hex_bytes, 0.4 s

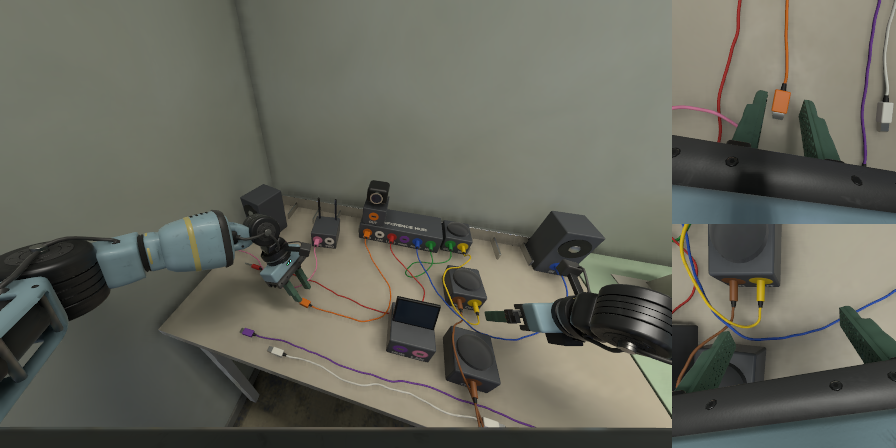R 401 476 248, 0 88 48, 100 0 0, 106. L -93 532 347, 39 90 -20, -46 0 -89, 34. Base. Head 0 40. Camera 591, 0 64 76, 100 0 0

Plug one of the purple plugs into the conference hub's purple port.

80080080080080080009A8288007A6800800800B1B800800800800800
